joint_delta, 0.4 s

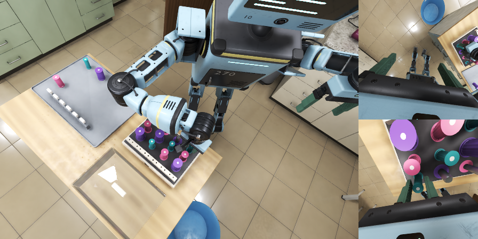R joints 101 46 -78 115 85 -97 106, 442 -200 967, 0 0 -100, -61 -79 -1, 32. L joints 144 28 -77 91 -59 115 -107, 412 129 1285, 0 0 -100, 0 -100 0, 110. Torso joints 446. Base. Camera 695 -343 1692, -46 11 -88, -1 99 13

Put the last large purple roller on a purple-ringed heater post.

R546523544521568446505500 L500499500500500500501500 B500500500
